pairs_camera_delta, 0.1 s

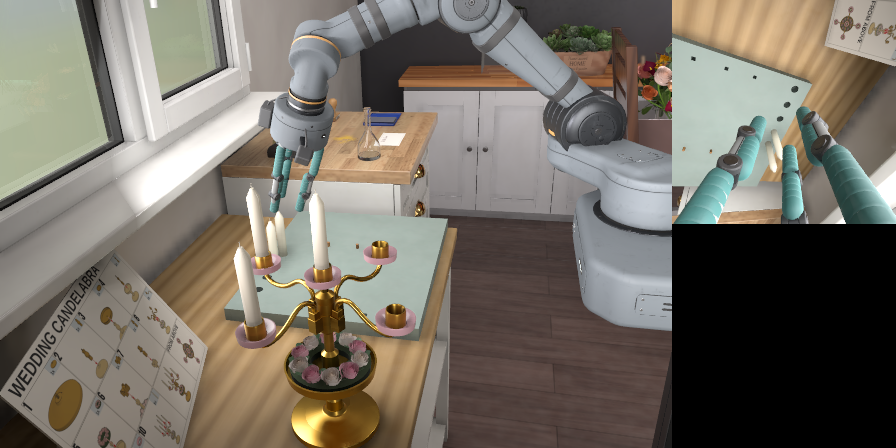R -93 -45 1135, -21 75 62, -65 36 -66, 40. Camera 746, -7 -90 -43

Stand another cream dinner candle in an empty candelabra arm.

position x=-12 y=+7 z=+58 rotation rx=-0.9 ry=+6.0 rz=+4.8
